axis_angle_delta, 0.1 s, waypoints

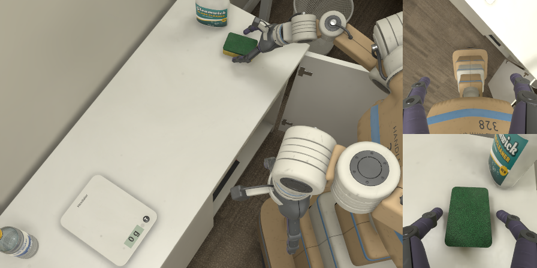R 251 -601 758, 60 -37 -71, -53 -85 0, 88, tips 0 -53 146, 0 52 147. L 347 -8 1215, 0 0 -100, 0 -100 0, 126, tips 0 75 146, 0 -74 147. Camera 490 146 1996, -5 -37 -93, -98 20 -3

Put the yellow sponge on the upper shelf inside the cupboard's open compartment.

right position: 0.0 0.0 -1.1; rotation: -0.44 -0.23 -0.87 0.2; gripper: 8.9; thumb: 0.0 0.0 0.0; index: 0.0 0.1 0.0
left position: 0.0 0.0 0.0; rotation: -0.36 -0.93 0.10 0.1
